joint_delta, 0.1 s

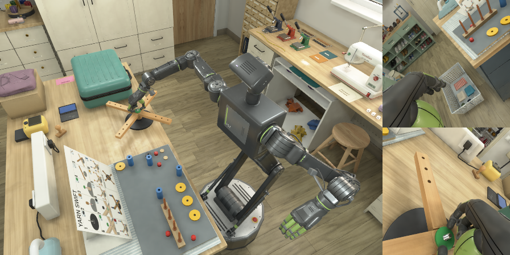R joints 77 103 -88 99 90 -42 3, 380 -565 69, 0 2 -100, 99 -11 0, 19, tips 18 23 107, 18 68 108, 6 45 64, -10 42 58, -22 41 52. L joints 126 129 -81 127 101 -97 -9, 200 474 206, 0 1 -100, -98 17 0, 96, tips 15 12 123, 21 -106 124, 4 -106 125, -13 -107 122, -28 -104 102. Torso joints 456. Base. Camera 752 596 1150, -38 -58 -72, -83 55 0

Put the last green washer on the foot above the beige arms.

R500499500500499501501485t499502498i501494498m500500500r500499500l500500500 B500500500
